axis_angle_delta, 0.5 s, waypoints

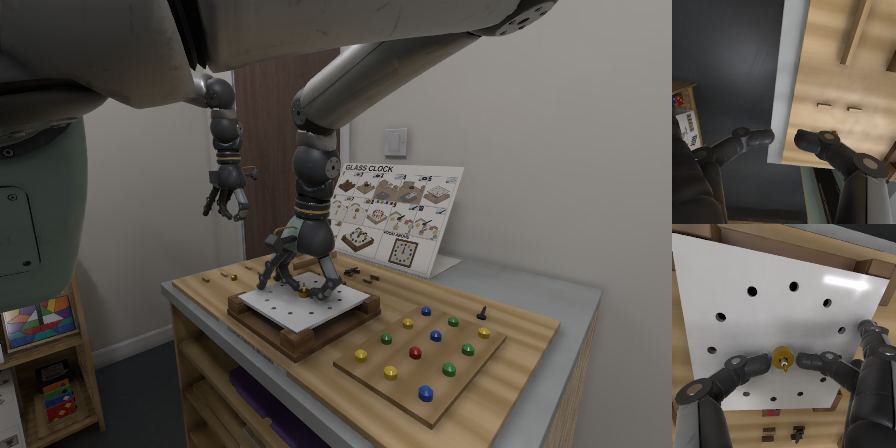R 431 -32 53, -3 14 -99, -24 96 14, 23, tips 0 -22 129, 23 80 144, 0 19 130, -23 80 145. L 486 324 126, 0 -1 -100, 7 -100 1, 18, tips 0 19 129, 23 -103 129, 0 -17 130, -23 -102 129. Base. Camera 93 -452 303, 69 69 -22, 71 -71 0

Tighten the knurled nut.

right position: -0.1 0.0 0.0; rotation: 0.00 0.00 1.00 64.3; gripper: 2.2; thumb: 0.0 0.1 0.0; index: 0.0 2.2 -1.5; middle: 0.0 0.0 0.0; ring: 0.0 2.1 -1.4
left position: 0.0 0.0 0.0; gripper: 1.8; thumb: 0.0 0.0 0.0; index: 0.0 0.0 0.0; middle: 0.0 0.1 0.0; ring: 0.0 -0.1 -0.1
base: 0.0 0.0 0.0
